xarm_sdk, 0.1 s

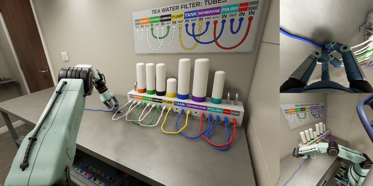R 546 313 13, 15 -38 -91, 33 -85 41, 15, tips 0 29 102, 9 -1 143, -9 -1 142. Base. Camera -52 -248 430, 80 49 -35, 50 -86 -6
arm.set_servo_cartesian([545.7, 312.7, 13.2, 156.0, 0.0, 21.2])
arm.set_gripper_position(90)
arm.move_thumb(0.0, 28.6, 102.0)
arm.move_index(8.9, -1.4, 142.7)
arm.move_middle(-8.8, -1.5, 142.3)
base.move(0.0, 0.0, 0.0)

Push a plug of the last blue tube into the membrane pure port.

arm.set_servo_cartesian([545.6, 312.8, 13.1, 156.0, 0.0, 21.2])
arm.set_gripper_position(94)
arm.move_thumb(0.0, 28.8, 102.8)
arm.move_index(-9.1, -3.2, 131.9)
arm.move_middle(9.3, -2.5, 132.2)
base.move(0.2, 0.0, 0.0)
